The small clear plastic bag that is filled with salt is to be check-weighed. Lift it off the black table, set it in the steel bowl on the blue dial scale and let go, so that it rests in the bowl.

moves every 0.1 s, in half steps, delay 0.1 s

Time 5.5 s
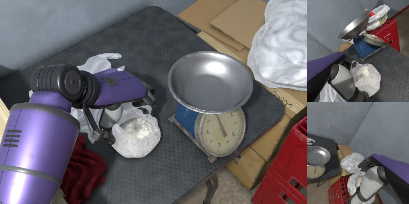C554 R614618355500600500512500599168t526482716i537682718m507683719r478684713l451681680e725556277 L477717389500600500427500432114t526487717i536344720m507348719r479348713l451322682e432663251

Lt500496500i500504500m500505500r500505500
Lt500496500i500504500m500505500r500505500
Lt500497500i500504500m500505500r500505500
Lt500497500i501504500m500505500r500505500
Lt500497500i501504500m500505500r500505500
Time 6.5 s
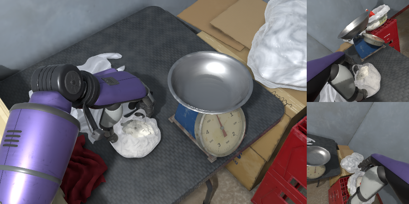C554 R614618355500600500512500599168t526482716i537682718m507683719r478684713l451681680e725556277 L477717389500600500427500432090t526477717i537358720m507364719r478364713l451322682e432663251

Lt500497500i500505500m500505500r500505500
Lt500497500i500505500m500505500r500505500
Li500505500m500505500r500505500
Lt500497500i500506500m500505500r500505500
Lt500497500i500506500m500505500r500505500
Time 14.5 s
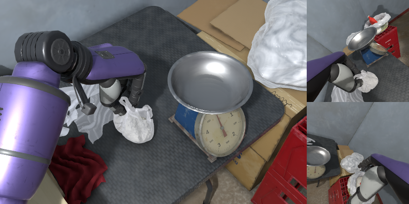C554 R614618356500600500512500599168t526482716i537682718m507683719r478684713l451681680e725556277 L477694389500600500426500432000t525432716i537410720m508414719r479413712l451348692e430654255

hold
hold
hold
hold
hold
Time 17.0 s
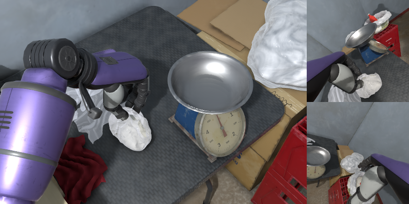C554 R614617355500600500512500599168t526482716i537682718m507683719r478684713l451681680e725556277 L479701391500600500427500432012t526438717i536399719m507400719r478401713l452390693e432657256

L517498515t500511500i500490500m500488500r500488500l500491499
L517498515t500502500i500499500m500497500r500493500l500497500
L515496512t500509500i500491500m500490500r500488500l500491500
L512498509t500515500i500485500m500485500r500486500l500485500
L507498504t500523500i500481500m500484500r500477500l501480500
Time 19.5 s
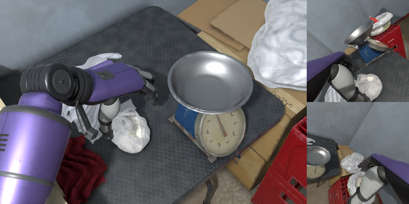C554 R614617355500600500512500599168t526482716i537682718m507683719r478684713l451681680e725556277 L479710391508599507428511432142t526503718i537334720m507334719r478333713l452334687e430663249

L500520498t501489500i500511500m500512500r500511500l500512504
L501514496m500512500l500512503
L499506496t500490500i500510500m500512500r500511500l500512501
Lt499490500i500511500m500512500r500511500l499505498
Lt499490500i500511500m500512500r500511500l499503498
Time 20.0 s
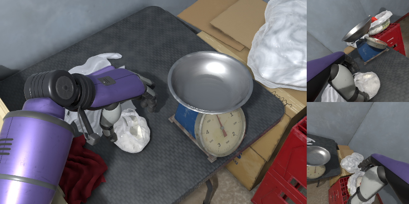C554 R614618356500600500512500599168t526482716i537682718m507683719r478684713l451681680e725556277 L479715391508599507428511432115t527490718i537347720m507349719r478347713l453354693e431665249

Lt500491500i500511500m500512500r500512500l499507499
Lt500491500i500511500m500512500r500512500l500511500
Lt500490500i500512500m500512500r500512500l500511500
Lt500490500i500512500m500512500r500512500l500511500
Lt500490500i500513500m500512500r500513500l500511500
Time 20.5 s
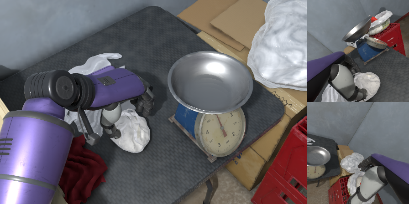C554 R614618356500600500512500599168t526482716i537682718m507683719r478684713l451681680e725556277 L479715391508599507428510432084t526476718i537365720m507368719r478365713l452366691e431665248

Lt500489500i500513500m500512500r500513500l500511500
Lt500489500i500506500m500505500r500506500l500505500
Lt500488500i500506500m500504500r500505500l500503500
Lt500499499i500503499m500501500r500506500l500504500
Lt501492498i500509498m500505499r500509500l500507500
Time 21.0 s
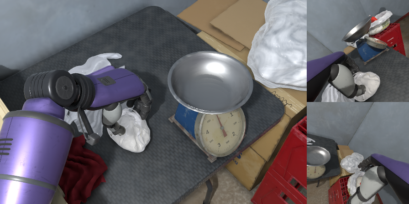C554 R614618355500600500512500599168t526482716i537682718m507683719r478684713l451681680e725556277 L479715391508599507428510432050t526458718i536382720m507382719r478381713l452379691e431665248

Lt501483496i500512497m500508498r500508500l500508500
Lt502476495i500513497m500509498
Li500509498r500503500
Lt500493499i500504500m500504500r500503500l500503500
Lt499504502i500500502r500504500l500504500
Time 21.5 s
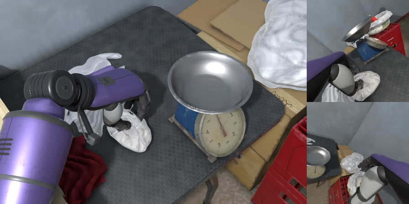C554 R614618355500600500512500599168t526482716i537682718m507683719r478684713l451681680e725556277 L479715391508599507428510432015t528436713i536398716m507392717r478391713l452388691e431665248

Lt499508503m500501501r500505500l500504500
Lt499507502m500501501r500505500l500504500
Lt499505502i500500501m500502501r500504499l500504500
Lt499504502
Lr500502500l501502500
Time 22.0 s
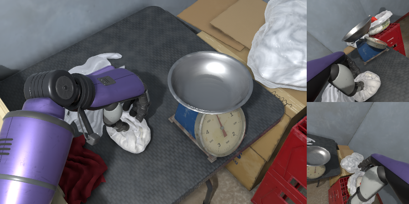C554 R614618355500600500512500599168t526482716i537682718m507683719r478684713l451681680e725556277 L479715391508599507428510432023t527445716i536396719m507395719r478398713l451395691e431665248

Li500501500m500502500r500503500l501503500
Lr500503500
Li500501500l500502500
Lr500501500l500502500
Lr500501500
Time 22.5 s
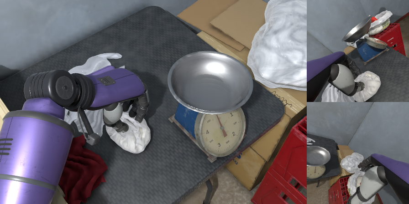C554 R614617355500600500512500599168t526482716i537682718m507683719r478684713l451681680e725556277 L479715391508599507428510432023t526447717i536398719m507397719r478402713l452398691e431665248

Lm500501500
hold
hold
Lr500501500
Li500501500
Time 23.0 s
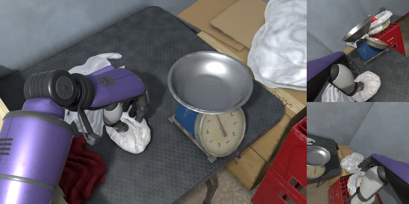C554 R614618355500600500512500599168t526482716i537682718m507683719r478684713l451681680e725556277 L479715391508599507428510432023t526447717i536398719m507398719r478402713l452399691e431665248

hold
hold
hold
hold
hold
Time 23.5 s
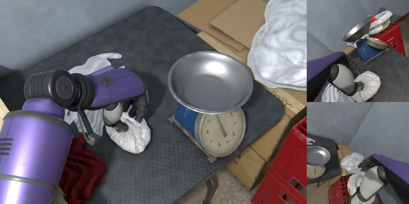C554 R614618355500600500512500599168t526482716i537682718m507683719r478684713l451681680e725556277 L479715391508599507428510432022t526447717i536399719m507398719r478403713l452399691e431665248

hold
hold
hold
hold
hold
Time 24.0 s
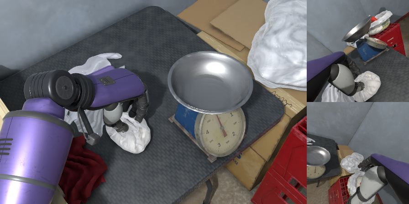C554 R614618355500600500512500599168t526482716i537682718m507683719r478684713l451681680e725556277 L479715391508599507428510432022t526447717i536399719m507398719r478403713l452399691e431665248

hold
hold
hold
hold
hold
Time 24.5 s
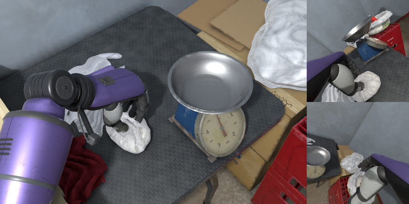C554 R614618355500600500512500599168t526482716i537682718m507683719r478684713l451681680e725556277 L479715391508599507428510432022t526447717i536399719m507398719r478403713l452399691e431665248

hold
hold
hold
hold
hold
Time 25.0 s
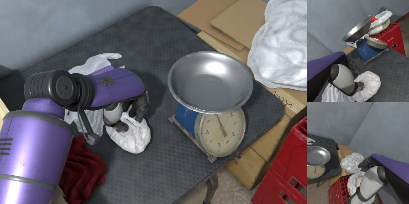C554 R614618355500600500512500599168t526482716i537682718m507683719r478684713l451681680e725556277 L479715391508599507428510432022t526447717i536399719m507398719r478403713l452399691e431665248

hold
hold
hold
hold
hold
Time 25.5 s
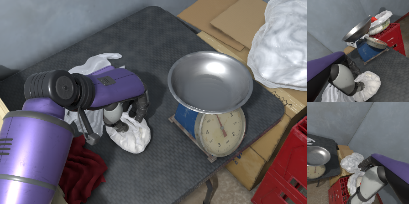C554 R614618355500600500512500599168t526482716i537682718m507683719r478684713l451681680e725556277 L479715391508599507428510432022t526447717i536399719m507398719r478403713l452399691e431665248

hold
hold
Lt500494499i500503500m500502500
L500500498t501487497i500507498m500504499
Lt502479494i500511497m500506498r500501500l500501500
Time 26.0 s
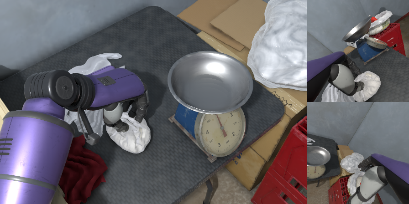C554 R614617355500600500512500599168t526482716i537682718m507683719r478684713l451681680e725556277 L479715391508599507428510432018t526444717i536400719m507399719r478403713l452399691e431665248

Lt502480494i500510497m500506498r500502500l500502500
L499498498l500502500
Li499507498m500503500r500502500l500502500
Lt501490497i499508497m500503500r500502500l500502500
Lt501489497i499509497m500503500r500502500l500502500
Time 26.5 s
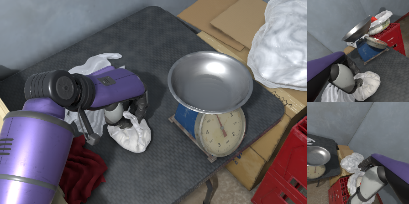C554 R614617355500600500512500599168t526482716i537682718m507683719r478684713l451681680e725556277 L479715391508599507428510432000t527430714i537405718m507406717r478406713l452402691e431665249

Li499510497r500502500l500502500
Lt502488497m500502500r500502500l500502500
Li499511496m500503499r500502500l500502500
Lt502487496i500512496r500502500l500502500
Lt502487496m500503499r500502500l500502500
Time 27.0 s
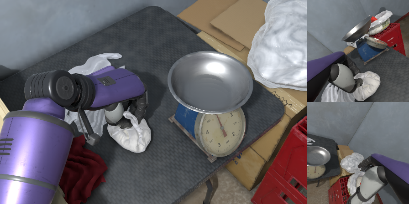C554 R614617355500600500512500599168t526482716i537682718m507683719r478684713l451681680e725556277 L479715391508599507428510432000t527430715i536405719m507408717r478409713l452405691e431665249

Li499513496
Lt501486495m500503499
Lm500504499r500501500l500501500
Lt502485495i499513496
Lr500501500
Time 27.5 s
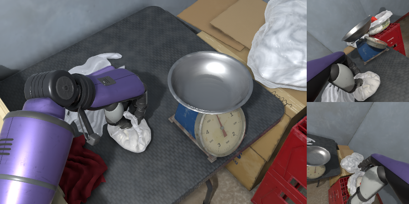C554 R614618355500600500512500599168t526482716i537682718m507683719r478684713l451681680e725556277 L479715391508599507428510432000t527430715i536406719m507410717r478411713l451407691e431665249

Lt502484495i499514495l501501500
Lm501504499
hold
Lt502483494i499514495
hold
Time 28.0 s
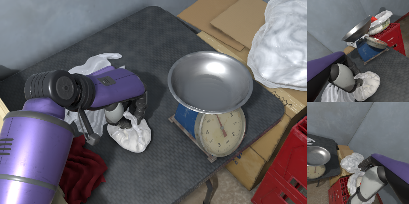C554 R614618355500600500512500599168t526482716i537682718m507683719r478684713l451681680e725556277 L479715391508599507428510432000t527431716i537406720m507410718r478412713l452409691e431665249

hold
Lt502482494m500504498
hold
hold
Li499515495
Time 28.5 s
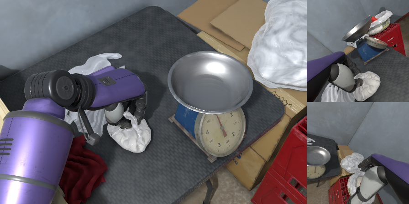C554 R614618355500600500512500599168t526482716i537682718m507683719r478684713l451681680e725556277 L479715391508599507428510432000t527431716i537406720m507411718r478412713l452409691e431665249

hold
hold
Lm500504499
Lt502481494
L499488496500500502500
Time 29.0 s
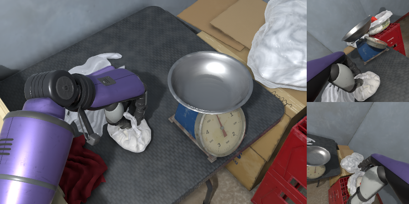C554 R614617355500600500512500599168t526482716i537682718m507683719r478684713l451681680e725556277 L479715391508599507428510432000t527431716i538407720m507411718r478412713l452409691e431665249

L499476496m501505498
L499462498497500503500i498516494
L499454498495500505500t502480493
L500446498495500505500e516474543
L501444496497502505500
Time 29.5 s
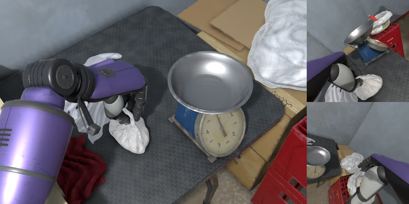C554 R614617356500600500512500599168t526482716i537682718m507683719r478684713l451681680e725556277 L479707391505600504427506432000t527431716i538407720m507411719r478412713l452409691e431662251

L499440496497500505500
L499440496497500503500
L499444498497500503500
L499454498497500503500
L500474498
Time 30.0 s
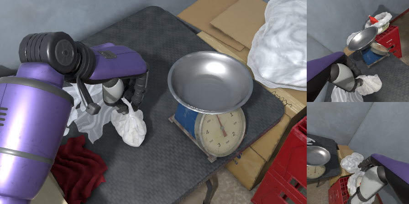C554 R614618356500600500512500599168t526482716i537682718m507683719r478684713l451681680e725556277 L479695391500600501427501432000t527431716i538407720m507411719r478412713l452409691e431655256

hold
L499502496
hold
hold
hold
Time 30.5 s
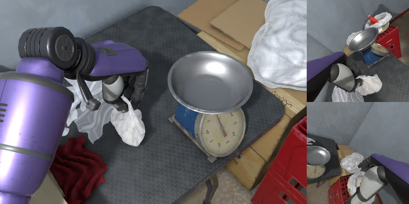C554 R614618356500600500512500599168t526482716i537682718m507683719r478684713l451681680e725556277 L479692390500600500427500432000t527431716i538407720m507411719r478412713l452409691e431654257

hold
hold
hold
hold
L499474498
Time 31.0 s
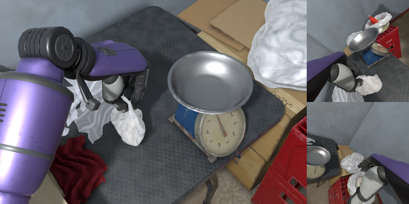C554 R614618356500600500512500599168t526482716i537682718m507683719r478684713l451681680e725556277 L479692390500600500427500432000t527431716i538407720m507411719r478412713l452409691e431654257

L497452497
L497430497
L497416497
L495406497
L494398499
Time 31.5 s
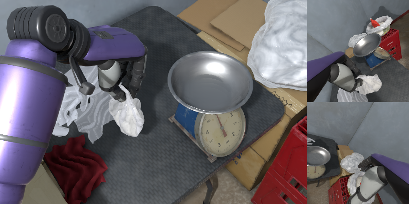C554 R614617355500600500512500599168t526482716i537682718m507683719r478684713l451681680e725556277 L478677390500600501427500432000t527431716i538407720m507411719r478412713l452409691e431649260

L494392499498502500500
L495390497
L500390498
L511394499
L529404499
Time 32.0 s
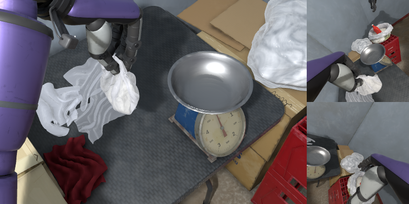C554 R614618356500600500512500599168t526482716i537682718m507683719r478684713l451681680e725556277 L477649390500600500426500432000t527431716i538407720m507411719r478412713l452409691e433637269

L549416500
L565436502e545470551
L577456505
L583474505
L588484504
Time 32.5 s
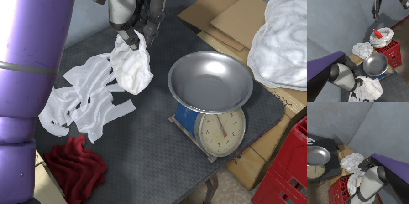C554 R614618355500600500512500599168t526482716i537682718m507683719r478684713l451681680e725556277 L490633391499600499427499432000t527431716i538407720m507411719r478412713l452409691e441628279

L588494504
L588494504
L586494503
L586496503
L586502503
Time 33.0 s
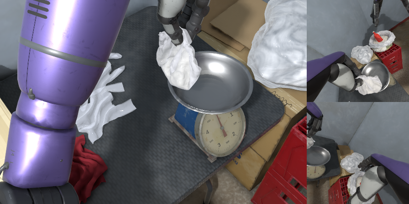C554 R614618356500600500512500599168t526482716i537682718m507683719r478684713l451681680e725556277 L516631394499600499427499432000t527431716i538407720m507411719r478412713l452409691e451629287

L580512502
L560534501
L535554499
L513566497501500496500
L500570498
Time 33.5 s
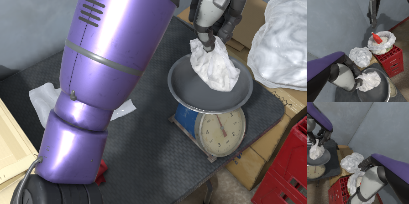C554 R615618356500600500512500599168t526482716i537682718m507683719r478684713l451681680e725556277 L533640395499600500427499432000t527431716i538407720m507411719r478412713l452409691e458634291

L495564497
L495552497
L497546497e503522495
L499542498
L499534498
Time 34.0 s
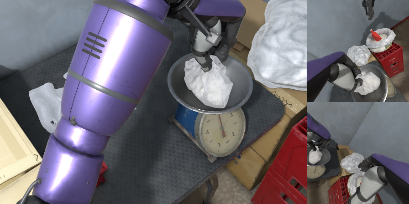C554 R614617356500600500512500599168t526482716i537682718m507683719r478684713l451681680e725556277 L533655395500600500426500432000t527431716i538407720m507411719r478412713l452409691e455644285

L499528496
L499516496
L499506498
hold
hold
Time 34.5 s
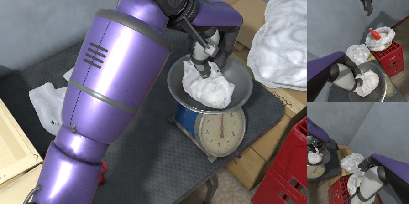C554 R614617355500600500512500599168t526482716i537682718m507683719r478684713l451681680e725556277 L533662395500600500427500432000t527431716i538407720m507411719r478412713l452409691e454647283

hold
hold
hold
Lt502488495i498509496m500500498r499495501l499495500
Lt500505500i499492499m500487500r500489500l496483501
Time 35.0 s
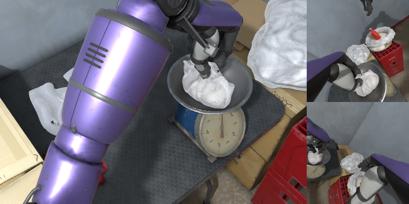C554 R614618355500600500512500599168t526482716i537682718m507683719r478684713l451681680e725556277 L533662395500600500426500432000t527431716i538407720m507411719r478412713l452408691e454647283

Lt500520502i499479501m500483500r500473500l498476501
Lt500525502i500478500m500475501r500476501l501481500
Li500484500m500484501r500483500l502489499
Lt500507500m500490501l502493499
Lt500501500
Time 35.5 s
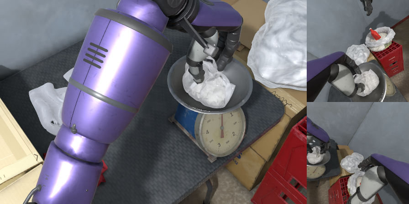C554 R614618355500600500512500599168t526482716i537682718m507683719r478684713l451681680e725556277 L533662395500600500426500432044t526454717i537383720m507384719r478382713l451382691e454647283

hold
Ll500499500
L501496496t500502500i500498500m500497500r500498500l500497500
L501486496t500510500i500490500m500489500r500490500l500489500
L500474498t500518501i500482500m500483500r500484500l500482500
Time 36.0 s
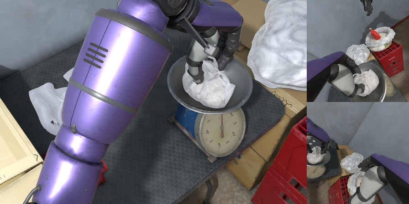C554 R614618355500600500512500599168t526482716i537682718m507683719r478684713l451681680e725556277 L533662395500600500426500432046t526454717i537382720m507382719r478381713l452378691e454647283

L500462498t500524500i500477500m500482500r501483500l500477500
L501456496502498500500t500526500i500475500m500480500r500480501l500476499
L499444498t500526500i500474500m500478501r500477501l500477497
L499434496t501524500i500475500m500475501r500476500l500479494
L501418490t500525500i500476500m500472500r500475498l499480492
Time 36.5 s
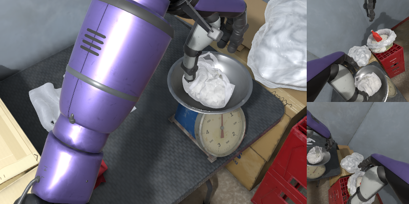C554 R614618355500600500512500599168t526482716i537682718m507683719r478684713l451681680e725556277 L533652395500600501427500432114t526490718i537346720m507351720r478351714l452342690e455642286

L501412480t501519499i500480498m500474499r500479499l499484492
L498416458t500512499
L498430435t500505499m500493499r500491500
L496448425r500494500
L496460427
